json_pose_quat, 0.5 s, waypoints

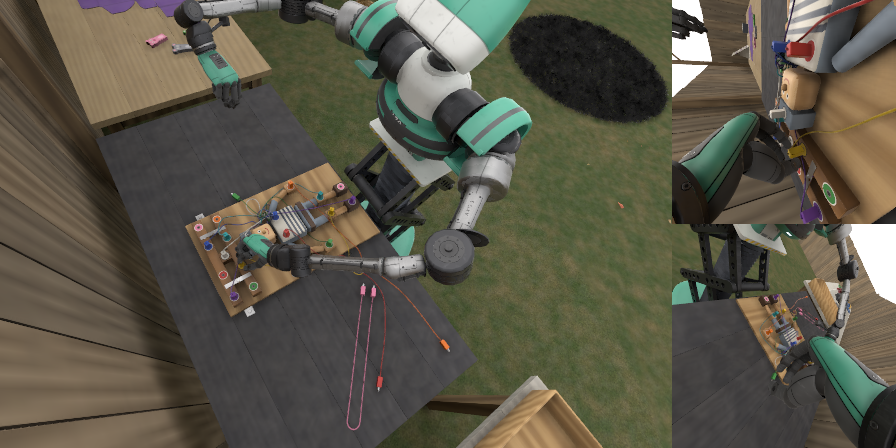R 453 -345 225, 19 8 -98, -39 92 0, 11, tips 22 31 124, 21 63 126, 5 50 120, -9 33 67, -20 34 60. L 621 53 58, 69 -13 -71, 19 98 0, 11, tips 23 -29 125, 21 -62 125, 4 -48 119, -9 -33 67, -20 -34 60. Base. Camera 671 409 928, -34 -33 -88, -83 55 12
{"right": {"position": [0.453, -0.345, 0.225], "rotation": [0.102, -0.197, 0.975, 0.022], "gripper": 0.011, "thumb": [0.022, 0.031, 0.124], "index": [0.021, 0.063, 0.126], "middle": [0.005, 0.050, 0.120], "ring": [-0.009, 0.033, 0.067], "little": [-0.020, 0.034, 0.060]}, "left": {"position": [0.621, 0.053, 0.058], "rotation": [0.381, 0.089, 0.920, -0.035], "gripper": 0.011, "thumb": [0.023, -0.029, 0.125], "index": [0.021, -0.062, 0.125], "middle": [0.004, -0.048, 0.119], "ring": [-0.009, -0.033, 0.067], "little": [-0.020, -0.034, 0.060]}, "base": [0.000, 0.000, 0.000]}

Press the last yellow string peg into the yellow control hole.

{"right": {"position": [0.454, -0.345, 0.224], "little": [-0.019, 0.034, 0.060]}, "left": {"position": [0.622, 0.048, 0.049], "gripper": 0.009, "index": [0.023, -0.060, 0.127], "ring": [-0.009, -0.033, 0.068], "little": [-0.019, -0.035, 0.060]}}
